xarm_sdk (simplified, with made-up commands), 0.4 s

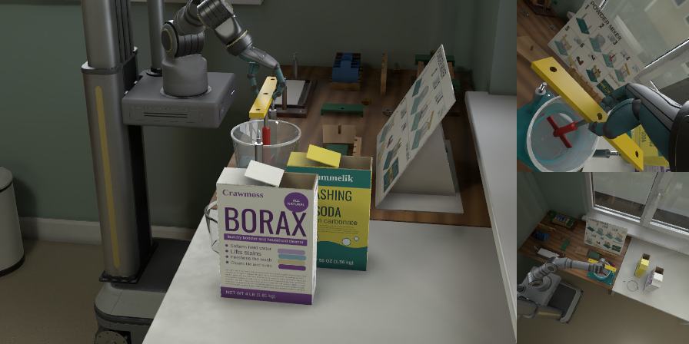R 365 -451 229, 0 0 -100, 100 1 0, 26, tips 13 21 104, 17 60 105, 4 60 105. Base. Camera 625 -2129 821, -15 89 -42, 99 16 -1
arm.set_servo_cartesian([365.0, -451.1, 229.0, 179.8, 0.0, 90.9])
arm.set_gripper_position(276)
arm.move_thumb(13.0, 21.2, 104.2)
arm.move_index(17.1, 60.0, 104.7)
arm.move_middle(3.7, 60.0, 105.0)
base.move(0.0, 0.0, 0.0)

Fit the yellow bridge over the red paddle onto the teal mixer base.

arm.set_servo_cartesian([364.8, -450.8, 223.2, 180.3, 0.2, 90.8])
arm.set_gripper_position(118)
arm.move_thumb(14.9, 45.9, 95.2)
arm.move_index(17.4, 43.9, 100.0)
arm.move_middle(4.0, 49.4, 101.3)
base.move(0.0, -0.1, 0.0)
